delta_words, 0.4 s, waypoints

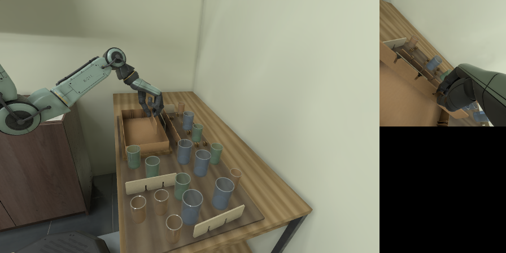R -134 381 742, 9 99 -13, 94 -4 35, 0, tips 20 47 148, 30 65 150, 9 66 149, -14 52 67. Base. Camera 1331, 5 50 86, 99 -10 0

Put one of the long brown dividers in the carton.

R left 68 down 10 near 25 tipright 1t502515495i498492497m499495498r500500500 B500500500
